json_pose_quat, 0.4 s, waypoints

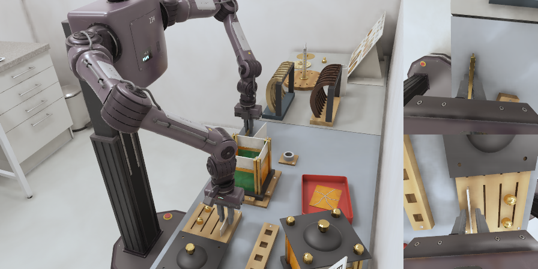R 454 -228 47, 0 0 -100, -100 1 0, 19. L 345 339 13, 0 0 -100, 100 -2 0, 8. Base. Camera 805 -986 882, -40 75 -53, 91 40 -11
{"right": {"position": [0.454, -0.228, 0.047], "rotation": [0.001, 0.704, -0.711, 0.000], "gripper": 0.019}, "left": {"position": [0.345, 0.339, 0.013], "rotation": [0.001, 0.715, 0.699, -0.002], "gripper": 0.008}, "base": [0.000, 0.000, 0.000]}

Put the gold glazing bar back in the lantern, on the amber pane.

{"right": {"position": [0.455, -0.228, 0.048], "rotation": [-0.002, 0.703, -0.711, -0.002], "gripper": 0.000}, "left": {"rotation": [0.003, 0.713, 0.701, 0.003], "gripper": 0.000}}
